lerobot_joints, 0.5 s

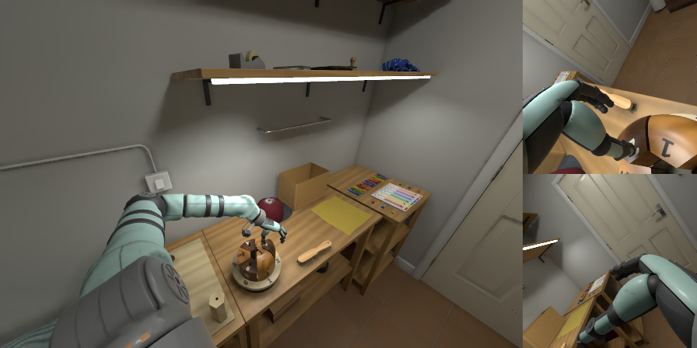R joints -33 25 9 127 120 -29 11, 319 -273 1076, 49 87 -2, 87 -49 6, 81, tips 13 -10 103, 18 89 104, 3 90 105. L joints 16 80 -35 101 106 -42 -17, 418 383 976, 2 -3 -100, -79 62 -3, 57, tips 12 -4 105, 18 -74 106, 3 -74 105. Torso joints 379. Base. Head 46 28. Camera 62 67 1538, 60 64 -48, 72 -69 -1
{"right_j1.pos": -32.9, "right_j2.pos": 24.8, "right_j3.pos": 9.1, "right_j4.pos": 126.8, "right_j5.pos": 119.7, "right_j6.pos": -28.8, "right_j7.pos": 11.2, "right_grip.pos": 100, "right_thumb_x.pos": 12.6, "right_thumb_y.pos": -10.4, "right_thumb_z.pos": 103.3, "right_index_x.pos": 17.8, "right_index_y.pos": 89.0, "right_index_z.pos": 104.3, "right_middle_x.pos": 3.4, "right_middle_y.pos": 89.7, "right_middle_z.pos": 105.3, "left_j1.pos": 16.2, "left_j2.pos": 80.0, "left_j3.pos": -34.8, "left_j4.pos": 100.5, "left_j5.pos": 106.0, "left_j6.pos": -41.9, "left_j7.pos": -17.2, "left_grip.pos": 71, "left_thumb_x.pos": 11.9, "left_thumb_y.pos": -4.1, "left_thumb_z.pos": 104.6, "left_index_x.pos": 17.8, "left_index_y.pos": -73.9, "left_index_z.pos": 105.5, "left_middle_x.pos": 3.3, "left_middle_y.pos": -74.1, "left_middle_z.pos": 105.3, "t1.pos": 379.2, "forward.pos": 0.0, "left.pos": 0.0, "turn_left.pos": 0.0, "pan.pos": 46.4, "tilt.pos": 28.0}

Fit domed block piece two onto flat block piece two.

{"right_j1.pos": -32.7, "right_j2.pos": 25.0, "right_j3.pos": 8.8, "right_j4.pos": 126.8, "right_j5.pos": 119.3, "right_j6.pos": -28.5, "right_j7.pos": 11.4, "right_grip.pos": 100, "right_thumb_x.pos": 12.6, "right_thumb_y.pos": -10.3, "right_thumb_z.pos": 103.3, "right_index_x.pos": 17.8, "right_index_y.pos": 89.0, "right_index_z.pos": 104.3, "right_middle_x.pos": 3.4, "right_middle_y.pos": 89.6, "right_middle_z.pos": 105.3, "left_j1.pos": 19.4, "left_j2.pos": 75.2, "left_j3.pos": -37.1, "left_j4.pos": 96.4, "left_j5.pos": 103.1, "left_j6.pos": -43.0, "left_j7.pos": -16.0, "left_grip.pos": 75, "left_thumb_x.pos": 12.9, "left_thumb_y.pos": -2.4, "left_thumb_z.pos": 104.5, "left_index_x.pos": 17.8, "left_index_y.pos": -76.3, "left_index_z.pos": 105.4, "left_middle_x.pos": 3.4, "left_middle_y.pos": -76.0, "left_middle_z.pos": 105.3, "t1.pos": 379.1, "forward.pos": 0.0, "left.pos": 0.0, "turn_left.pos": 0.0, "pan.pos": 46.3, "tilt.pos": 28.0}
